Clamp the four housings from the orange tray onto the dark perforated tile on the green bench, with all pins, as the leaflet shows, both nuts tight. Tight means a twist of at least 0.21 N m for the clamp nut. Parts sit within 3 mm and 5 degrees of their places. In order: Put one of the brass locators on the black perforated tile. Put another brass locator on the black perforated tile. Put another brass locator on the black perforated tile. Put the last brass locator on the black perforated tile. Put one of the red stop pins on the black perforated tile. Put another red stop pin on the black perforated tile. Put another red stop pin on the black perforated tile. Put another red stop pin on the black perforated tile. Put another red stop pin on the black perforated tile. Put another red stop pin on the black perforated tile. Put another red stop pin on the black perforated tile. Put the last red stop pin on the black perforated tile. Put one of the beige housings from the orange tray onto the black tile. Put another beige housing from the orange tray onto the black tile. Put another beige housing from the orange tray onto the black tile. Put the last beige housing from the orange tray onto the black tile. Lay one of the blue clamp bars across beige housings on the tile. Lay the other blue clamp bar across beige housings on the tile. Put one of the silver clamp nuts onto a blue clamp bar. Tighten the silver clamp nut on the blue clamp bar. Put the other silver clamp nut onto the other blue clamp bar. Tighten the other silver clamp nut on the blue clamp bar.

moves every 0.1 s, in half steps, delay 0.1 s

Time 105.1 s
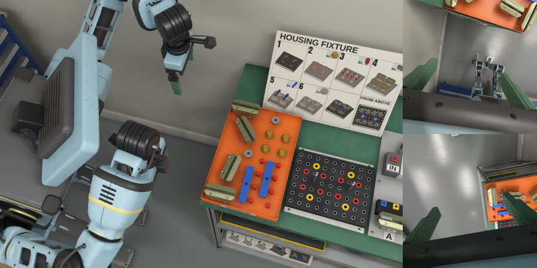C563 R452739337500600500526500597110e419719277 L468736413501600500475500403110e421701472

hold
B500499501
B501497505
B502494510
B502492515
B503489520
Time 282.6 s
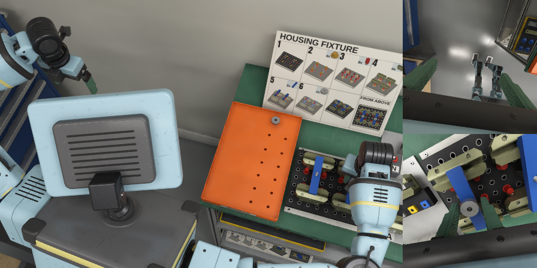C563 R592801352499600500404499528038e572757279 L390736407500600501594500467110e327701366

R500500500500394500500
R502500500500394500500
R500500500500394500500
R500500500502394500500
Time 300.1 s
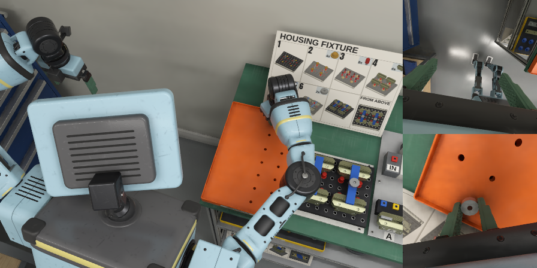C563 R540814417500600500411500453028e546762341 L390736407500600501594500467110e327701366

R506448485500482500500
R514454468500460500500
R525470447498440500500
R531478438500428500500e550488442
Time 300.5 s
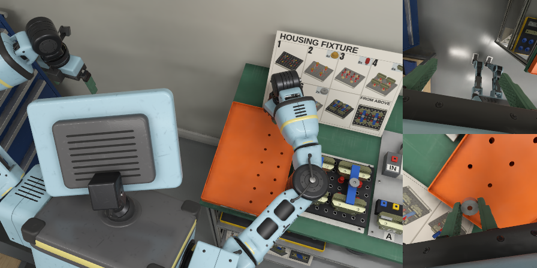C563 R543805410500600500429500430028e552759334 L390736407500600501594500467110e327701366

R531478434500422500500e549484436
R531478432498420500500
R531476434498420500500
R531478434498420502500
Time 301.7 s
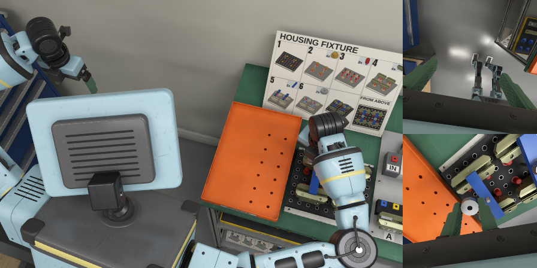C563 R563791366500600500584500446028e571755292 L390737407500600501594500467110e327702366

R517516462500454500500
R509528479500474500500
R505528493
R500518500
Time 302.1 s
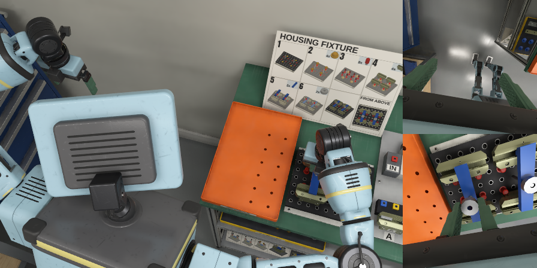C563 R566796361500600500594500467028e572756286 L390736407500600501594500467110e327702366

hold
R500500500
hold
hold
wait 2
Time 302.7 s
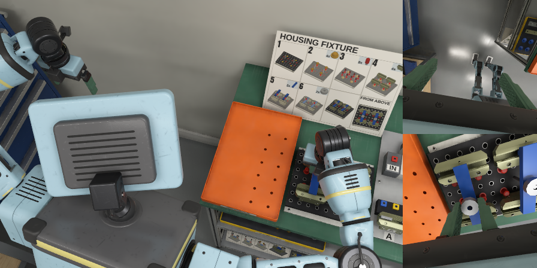C563 R566797361500600500594500466028e572757286 L390736407500600501594500467110e327702366

R500500498500500502500
R500502498
R502506500
R500510500
R500510500
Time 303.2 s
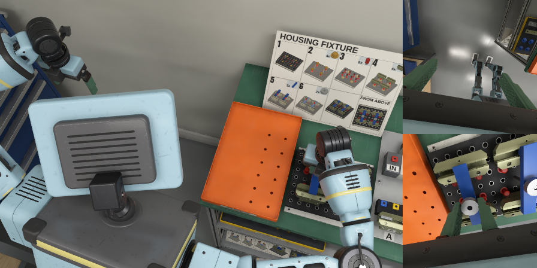C563 R566798361499600500594501466028e572757285 L390736407500600501594500467110e327702366

R500508500
R500508500
R500506500
hold
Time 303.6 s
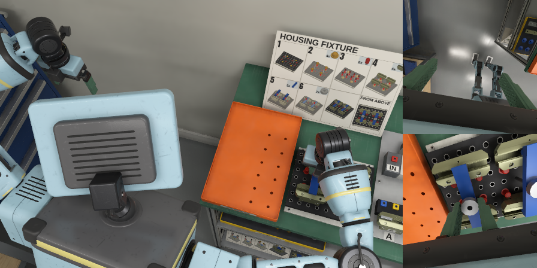C563 R566800361500600500594500466028e572757285 L390736407500600501594500467110e327702366

hold
R500502498500544500500
R500502498500590500500
R500502498500604500500e500494502
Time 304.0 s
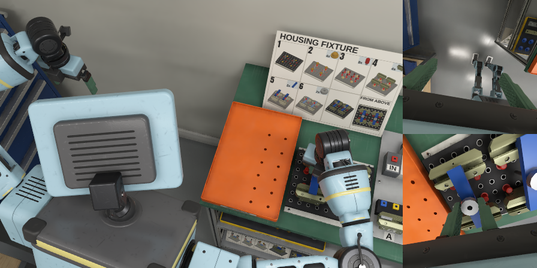C563 R566800361500600500578500437028e572758285 L390736407500600501594500467110e327702366

R500502498500604500500
R500502498500606500500
R500502498500606500500
R500502498500606500500
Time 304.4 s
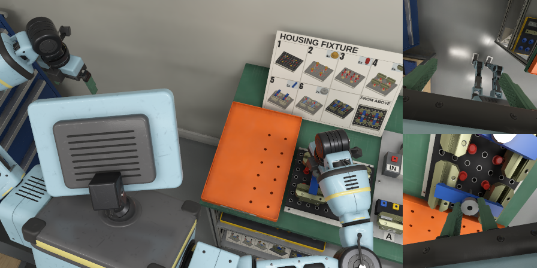C563 R566800361500600500509500400028e572757285 L390736407500600501594500467110e327701366

R500502498500606500500e500494502
R500502498500606500500
R500502498500606500500
R500502498500606500500
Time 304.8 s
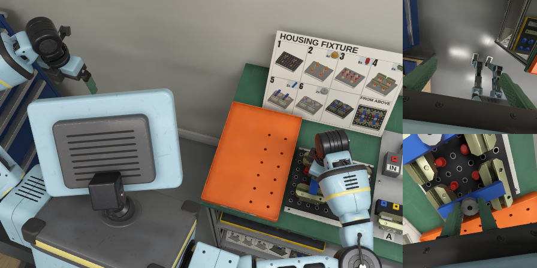C563 R566800361500600500435500424028e572757285 L390736407500600501594500467110e327701366

R500502498500606500500
R500502498500606500500
R500502498500606500500e500496500
R500502498500606500500
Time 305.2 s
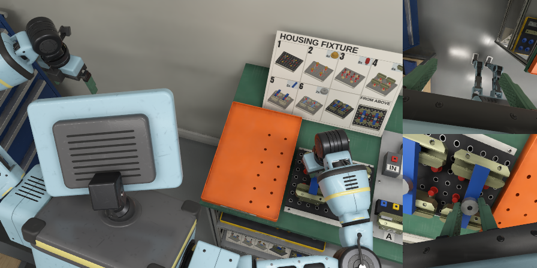C563 R566800361500600500400500495028e572757285 L390736407500600501594500467110e327701366

R500502498500606500500
R500502498500606500500
R500502498500606500500e500496498
R500502498500606500500
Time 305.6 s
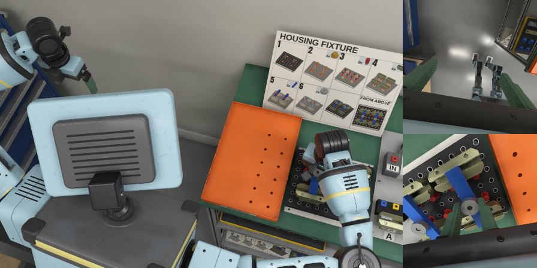C563 R566800361500600500427500568028e572757285 L390736407500600501594500467110e327701366

R500502498500606500500
R500502498500606500500
R500502498500606500500
R500502498500606500500e500496498
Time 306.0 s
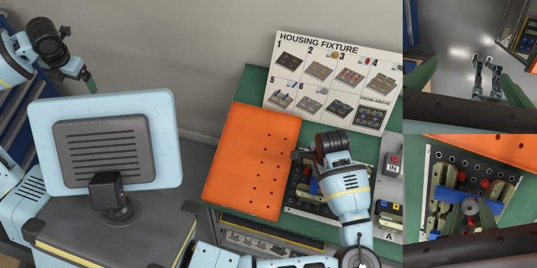C563 R566800361500600500499500600028e572757285 L390736407500600501594500467110e327701366

R500502498500604500500
R500502498500606500500
R500502498500598500500
R500502498500562500500
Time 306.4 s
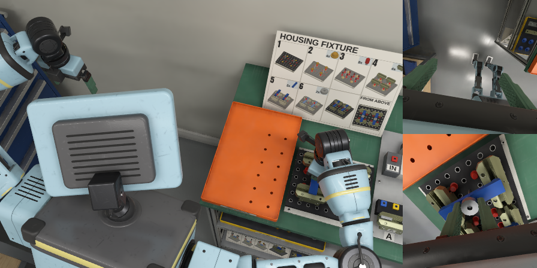C563 R566800361500600500570500572028e572757285 L390736407500600501594500467110e327701366

hold
hold
R500502498500500500500
hold
R500500500
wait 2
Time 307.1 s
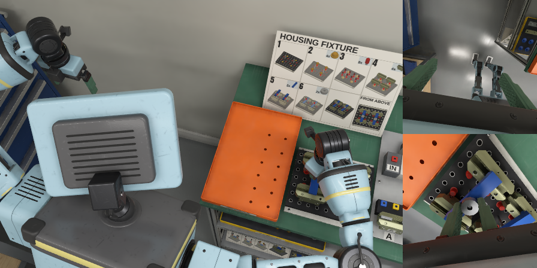C563 R566800361500600500576500564028e572757285 L390736407500600501594500467110e327701366

hold
R500500500500500500514
R500500500500500500510
R500500500500496500500
R500500500500462500500
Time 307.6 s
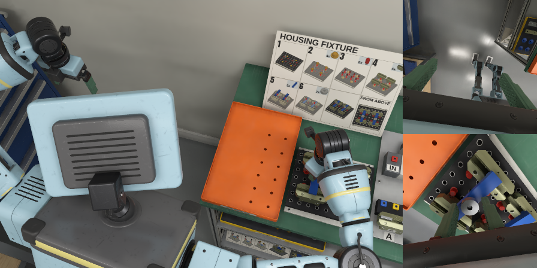C563 R566800361500600500576500565038e572757285 L390736407500600501594500467110e327701366

R500502500500420500500
R500502500500400500500
R500502500500396500500
R500500500500394500500e500496498
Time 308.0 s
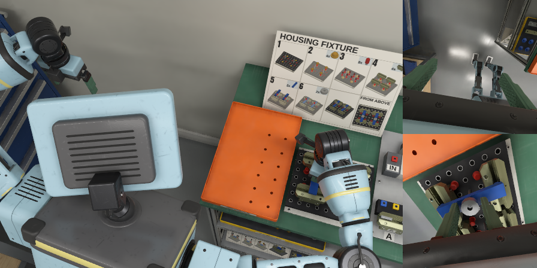C563 R566800361500600500527500596038e572758285 L390736407500600501594500467110e327701366

R500500500500394500500
R502498500500394500500
R500500500500394500500
R500500500500394500500
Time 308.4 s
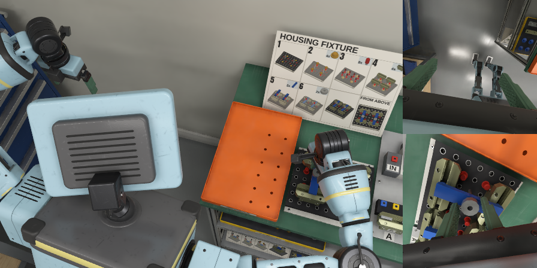C563 R566800361500600500449500586038e572758285 L390736407500600501594500467110e327701366

R500500500500394500500e500496500
R500502500500396500500
R500500500500396500500
R500500500500394500500
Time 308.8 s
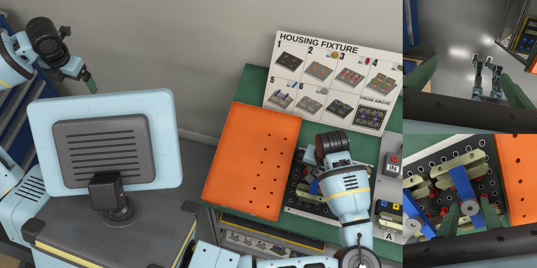C563 R566800361500600500403500523038e572758285 L390736407500600501594500467110e327701366

R500500500500394500500
R500500500500396500500e500498498
R500500500500396500500
R500500500500394500500
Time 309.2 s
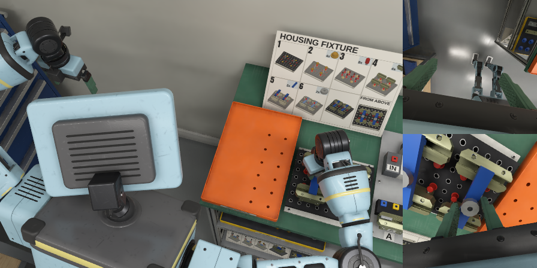C563 R566800361500600500416500446038e572758285 L390736407500600501594500467110e327701366

R500500500500394500500
R500500500500396500500e500496498
R500500500500394500500
R500500500500394500500
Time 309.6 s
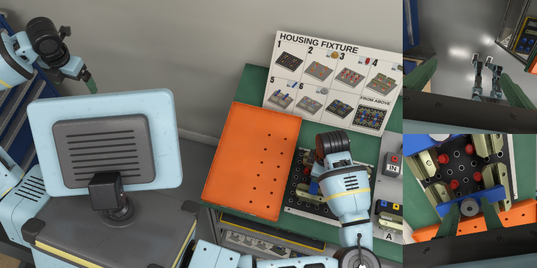C563 R566800361499600500481500402038e572758285 L390736407500600501594500467110e327701366

R500500500500396500500
R500500500500396500500
R500500500500394500500e500494498
R500500500502394500500
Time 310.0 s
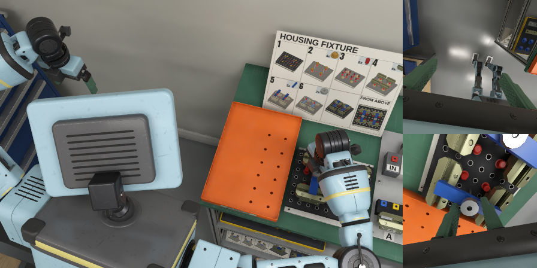C563 R566800361499600499558500419038e572758285 L390736407500600501594500467110e327701366

R500500500502398500500
R500500500500432500500
R500500502500472500500
hold
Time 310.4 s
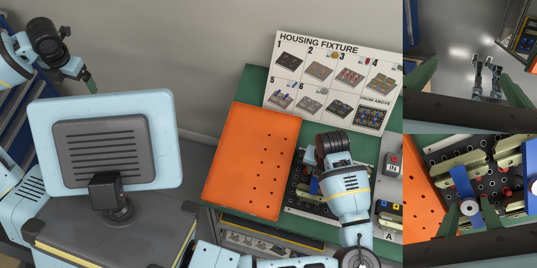C563 R566800361500600500594500466038e572758285 L390736407500600501594500467110e327701366

R500500500500500500462
hold
hold
hold
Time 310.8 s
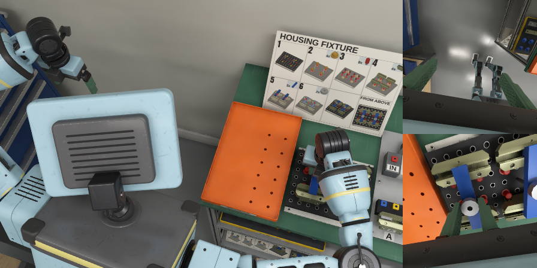C563 R566800361500600500594500467028e572758285 L390736407500600501594500467110e327701366

R500500500500504500500
R500500500500538500500
R500500500500580500500
R500500500500600500500e500496498
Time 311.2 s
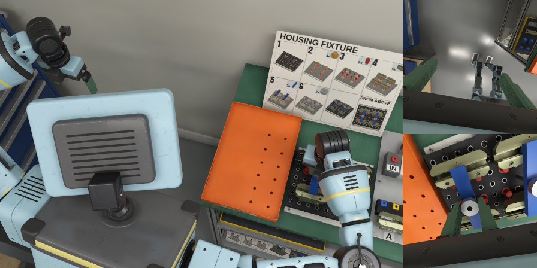C563 R566800361499600500586500448028e572758285 L390736407500600501594500467110e327701366

R500500500500604500500
R500500500500606500500
R500500500500604500500
R500500500500604500500
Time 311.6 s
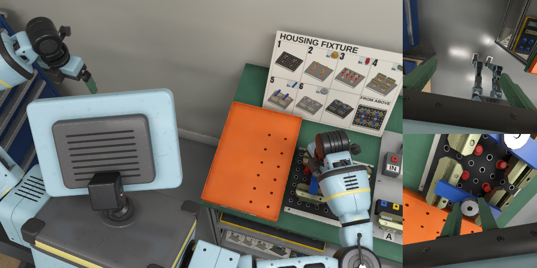C563 R566800361500600500523500403028e572758285 L390736407500600501594500467110e327701366

R500500500500606500500e500496498
R500500500500606500500
R500500500500606500500
R500500500500606500500
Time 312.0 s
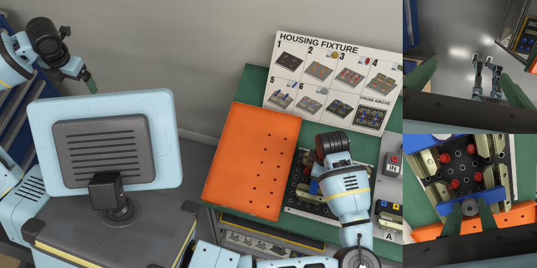C563 R566800361500600500446500416028e572758285 L390736407500600501594500467110e327701366

R500500500500606500500e500496500
R500500500500606500500
R500500500500604500500
R500500500500604500500
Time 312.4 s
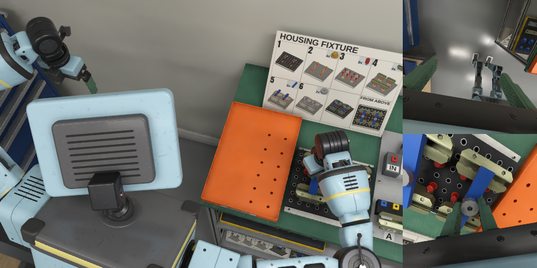C563 R566800361500600500402500481028e572758285 L390736407500600501594500467110e327701366

R502500500500606500500
R502500500500606500500e500496498
R502500500500606500500
R502500500500606500500
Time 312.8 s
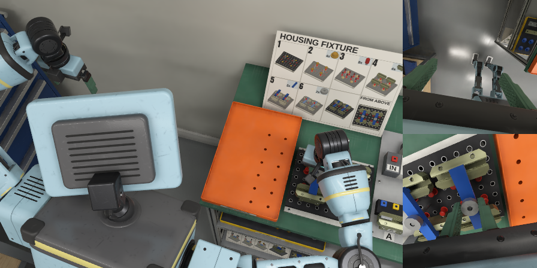C563 R566800361500600500418500557028e572758285 L390736407500600501594500467110e327700366

R502500500500606500500
R502500500500606500500e500498498
R502500500500606500500
R502500500500606500500
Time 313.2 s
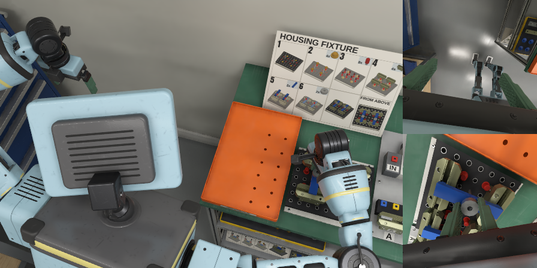C563 R566800361500600500484500599028e572758285 L390736407500600501594500467110e327701366

R502500500500606500500
R502500500500606500500e501496496
R502500500500602500500
R502500500500570500500
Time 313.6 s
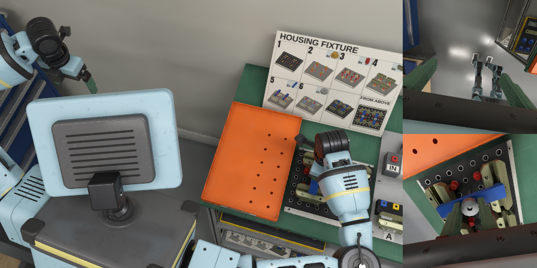C563 R566800361500600500560501580028e572758285 L390736407500600501594500467110e327701366

R502500500500528500500
R502500500500506500500
hold
R502500500500500500515
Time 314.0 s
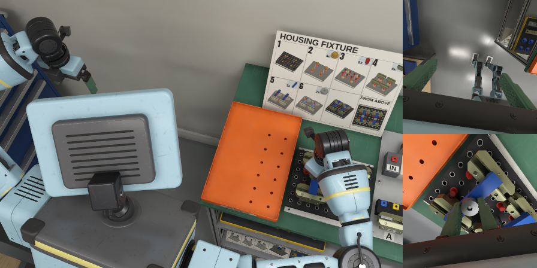C563 R566800361500600500576501564028e572758285 L390736407500600501594500467110e327701366

R502500500500498500510
hold
hold
R502500500500500500500
hold
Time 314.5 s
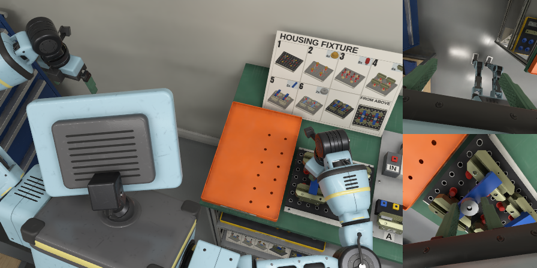C563 R566800361500600500576501565038e572758285 L390736407500600501594500467110e327701366

R498500500500496500500
R498500500500462500500
R500500500500422500500
R500500500500400500500
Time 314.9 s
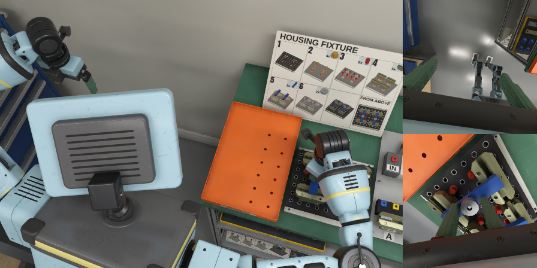C563 R566800361500600500554500584038e572758286 L390736407500600501594500467110e327701366

R500500500500394500500e501496496
R500500500500396500500
R500500500500396500500
R500500500500394500500
